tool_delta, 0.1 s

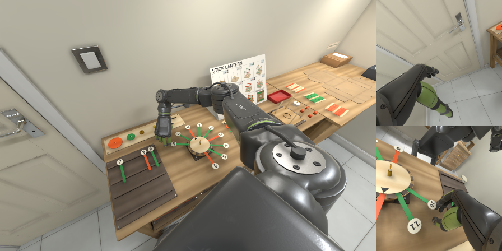R -98 580 414, -1 100 -6, -3 -6 -100, 19, tips 15 30 124, 24 64 126, 7 64 125, -10 40 67, -22 39 60. L -568 263 -174, 0 100 0, 66 0 -75, 96, tips 15 12 123, 21 -106 124, 4 -106 125, -13 -107 122, -28 -104 102. Base. Head -41 48. Camera 607, 0 74 67, 100 0 0

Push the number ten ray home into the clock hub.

R499500500500501499501t500500500i501501500m500500500r500500499l500500500 L501500500 B500500500
